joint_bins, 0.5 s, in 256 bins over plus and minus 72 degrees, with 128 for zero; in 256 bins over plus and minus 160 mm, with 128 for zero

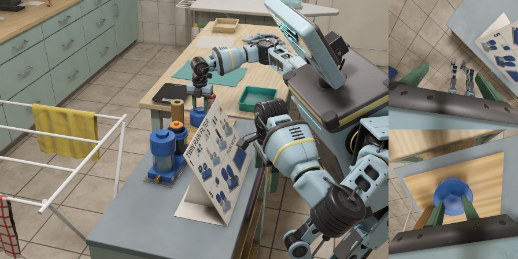R joints 106 90 -89 92 -89 81 -59, 393 -604 884, -1 1 -100, -87 49 1, 40. L joints 118 46 -63 124 107 -112 81, 383 199 1082, 0 0 -100, 0 -100 0, 110. Torso joints 413. Base. Camera 802 1201 1876, -18 -84 -51, -98 21 -1

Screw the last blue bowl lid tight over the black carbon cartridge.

134 124 137 139 128 143 129 63 128 128 128 128 128 128 128 255 128 128 128 128
